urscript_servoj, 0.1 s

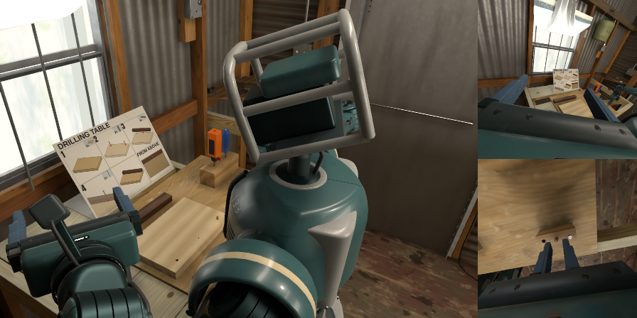R joints 84 111 -102 99 -91 73 0, 229 -604 977, 0 0 -100, -21 -98 0, 21. L joints 42 47 42 142 -76 91 21, 292 251 1405, 73 -68 -7, -68 -73 -1, 110. Torso joints 497. Base. Camera -23 541 1702, 25 -83 -50, -95 -30 3
servoj([1.4740, 1.9441, -1.7884, 1.7335, -1.5828, 1.2663, -0.0019]) # right
rq_move(206) # right
servoj([0.7309, 0.8286, 0.7265, 2.4769, -1.3322, 1.5868, 0.3634]) # left
rq_move(0) # left
set_torso([0.497])
set_base([0.000, 0.000, 0.0000])

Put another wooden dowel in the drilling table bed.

servoj([1.4614, 1.9334, -1.8296, 1.7297, -1.5852, 1.2045, 0.0041]) # right
